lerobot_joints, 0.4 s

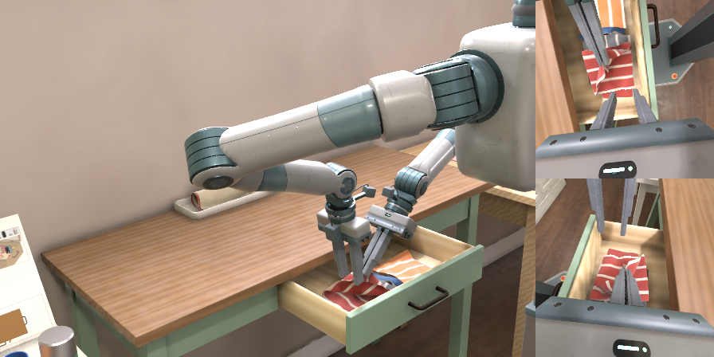R joints 58 26 -109 113 37 -33 16, 383 93 833, 0 67 -74, 100 -1 0, 2. L joints 72 50 -119 136 48 -61 6, 341 189 872, 0 -18 -98, -100 1 0, 39. Torso joints 845. Base. Camera -589 1182 1622, 73 -59 -34, -64 -77 -4
{"right_j1.pos": 57.7, "right_j2.pos": 25.9, "right_j3.pos": -109.4, "right_j4.pos": 113.2, "right_j5.pos": 37.1, "right_j6.pos": -33.1, "right_j7.pos": 16.1, "right_grip.pos": 2, "left_j1.pos": 72.1, "left_j2.pos": 49.8, "left_j3.pos": -118.8, "left_j4.pos": 136.4, "left_j5.pos": 48.0, "left_j6.pos": -61.3, "left_j7.pos": 6.4, "left_grip.pos": 30, "t1.pos": 845.5, "forward.pos": 0.0, "left.pos": 0.0, "turn_left.pos": 0.0}

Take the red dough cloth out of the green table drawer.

{"right_j1.pos": 57.6, "right_j2.pos": 25.9, "right_j3.pos": -109.4, "right_j4.pos": 113.2, "right_j5.pos": 37.1, "right_j6.pos": -33.2, "right_j7.pos": 16.1, "right_grip.pos": 1, "left_j1.pos": 69.2, "left_j2.pos": 46.7, "left_j3.pos": -119.1, "left_j4.pos": 133.5, "left_j5.pos": 45.6, "left_j6.pos": -62.6, "left_j7.pos": 8.1, "left_grip.pos": 30, "t1.pos": 845.4, "forward.pos": 0.0, "left.pos": 0.0, "turn_left.pos": 0.0}
